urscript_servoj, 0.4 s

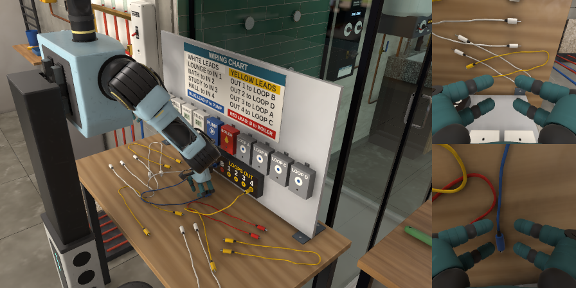R joints 34 16 -77 70 41 -69 -26, 389 -64 17, -2 0 -100, 13 99 0, 24, tips 19 -20 109, 19 20 109, -19 20 109, -19 -20 109. L joints 30 81 -60 121 66 -68 -48, 353 338 202, 3 0 -100, 0 100 0, 24, tips 19 20 109, 19 -20 109, -19 -20 109, -19 20 109. Torso joints 923. Base. Camera -283 -987 884, 55 68 -49, 78 -63 1
servoj([0.5970, 0.2843, -1.3480, 1.2170, 0.7197, -1.1971, -0.4464]) # right
rq_move(201) # right
set_thumb([0.019, -0.020, 0.109]) # right
set_index([0.019, 0.020, 0.109]) # right
set_middle([-0.019, 0.020, 0.109]) # right
set_ring([-0.019, -0.020, 0.109]) # right
servoj([0.5253, 1.4199, -1.0455, 2.1100, 1.1488, -1.1821, -0.8380]) # left
rq_move(200) # left
set_thumb([0.019, 0.020, 0.109]) # left
set_index([0.019, -0.020, 0.109]) # left
set_middle([-0.019, -0.020, 0.109]) # left
set_ring([-0.019, 0.020, 0.109]) # left
set_torso([0.923])
set_base([0.000, 0.000, 0.0000])

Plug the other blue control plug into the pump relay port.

servoj([0.6091, 0.3225, -1.3347, 1.3109, 0.7285, -1.2566, -0.4227]) # right
set_ring([-0.019, -0.021, 0.109]) # right
rq_move(199) # left
set_thumb([0.019, 0.021, 0.109]) # left
set_index([0.019, -0.021, 0.109]) # left
set_middle([-0.019, -0.021, 0.109]) # left
set_ring([-0.019, 0.021, 0.109]) # left
